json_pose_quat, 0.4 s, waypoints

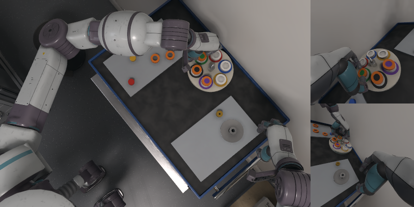R 770 -225 155, 1 0 -100, 82 57 1, 46, tips 21 25 153, 34 92 155, 9 91 155. L 843 136 58, -1 -2 -100, -95 32 0, 17, tips 25 -32 134, 26 -82 136, 9 -56 78. Base. Camera 486 -25 1042, 10 13 -99, 77 -63 0
{"right": {"position": [0.770, -0.225, 0.155], "rotation": [0.002, 0.461, 0.887, 0.004], "gripper": 0.046, "thumb": [0.021, 0.025, 0.153], "index": [0.034, 0.092, 0.155], "middle": [0.009, 0.091, 0.155]}, "left": {"position": [0.843, 0.136, 0.058], "rotation": [0.009, 0.585, -0.811, 0.005], "gripper": 0.017, "thumb": [0.025, -0.032, 0.134], "index": [0.026, -0.082, 0.136], "middle": [0.009, -0.056, 0.078]}, "base": [0.000, 0.000, 0.000]}

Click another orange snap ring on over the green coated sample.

{"right": {"gripper": 0.047, "thumb": [0.021, 0.024, 0.153]}, "left": {"position": [0.843, 0.136, 0.063], "rotation": [0.009, 0.587, -0.810, 0.005], "gripper": 0.027, "thumb": [0.025, -0.024, 0.134], "index": [0.025, -0.091, 0.135], "middle": [0.009, -0.055, 0.084]}}
